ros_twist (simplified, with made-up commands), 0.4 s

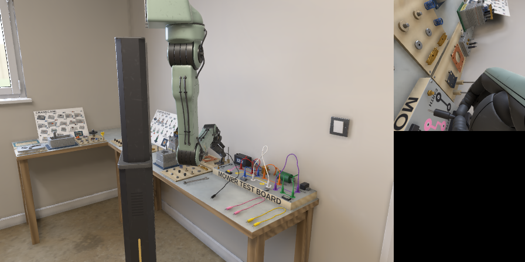R 366 475 128, 64 6 -77, -15 99 -5, 0, tips 23 47 129, 25 63 131, 8 54 76, -14 52 67. Base. Camera -58 -1091 671, 16 96 -23, 99 -16 0

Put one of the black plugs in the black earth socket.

twist: {linear: {x: 0.042, y: 0.146, z: -0.036}, angular: {x: 0.15, y: -0.58, z: -0.06}}
gripper: {position: 0.000}
thumb: {thumb_x: 0.000, thumb_y: 0.000, thumb_z: 0.000}
index: {index_x: 0.000, index_y: 0.000, index_z: 0.000}
middle: {middle_x: 0.000, middle_y: 0.000, middle_z: 0.000}
ring: {ring_x: 0.000, ring_y: 0.000, ring_z: 0.000}
cmd_vel: {linear: {x: 0.000, y: 0.000}, angular: {z: 0.000}}
